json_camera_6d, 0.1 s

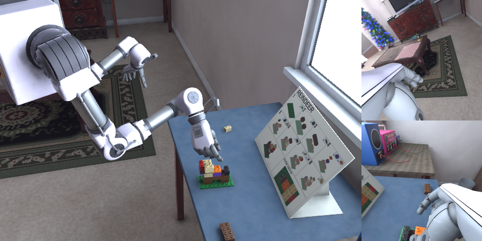R 135 120 1164, 50 67 55, -7 67 -74, 24, tips 15 20 124, 23 73 125, 5 44 69, -11 40 62, -27 39 55. L -214 -198 1632, 11 75 65, 65 44 -62, 96, tips 15 12 123, 26 -105 124, 5 -106 125, -16 -106 122, -40 -102 103. Base. Camera 1664, -2 -81 -59
{"right": {"position": [0.135, 0.120, 1.164], "rotation": [0.862, -0.330, -0.385, -0.074, 0.670, -0.739], "gripper": 0.024, "thumb": [0.015, 0.020, 0.124], "index": [0.023, 0.073, 0.125], "middle": [0.005, 0.044, 0.069], "ring": [-0.011, 0.040, 0.062], "little": [-0.027, 0.039, 0.055]}, "left": {"position": [-0.214, -0.198, 1.632], "rotation": [0.754, -0.490, 0.437, 0.647, 0.441, -0.622], "gripper": 0.096, "thumb": [0.015, 0.012, 0.123], "index": [0.026, -0.105, 0.124], "middle": [0.005, -0.106, 0.125], "ring": [-0.016, -0.106, 0.122], "little": [-0.040, -0.102, 0.103]}, "base": [0.000, 0.000, 0.000]}

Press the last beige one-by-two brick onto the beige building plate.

{"right": {"position": [0.178, 0.110, 1.199], "rotation": [0.861, -0.419, -0.289, 0.072, 0.662, -0.746], "gripper": 0.030, "thumb": [0.015, 0.016, 0.124], "index": [0.023, 0.078, 0.125], "middle": [0.005, 0.044, 0.073], "ring": [-0.011, 0.040, 0.065], "little": [-0.027, 0.038, 0.059]}, "left": {"position": [-0.214, -0.198, 1.632], "rotation": [0.754, -0.490, 0.437, 0.647, 0.441, -0.622], "gripper": 0.096, "thumb": [0.015, 0.012, 0.123], "index": [0.026, -0.105, 0.124], "middle": [0.005, -0.106, 0.125], "ring": [-0.016, -0.106, 0.122], "little": [-0.040, -0.102, 0.103]}, "base": [0.000, 0.000, 0.000]}
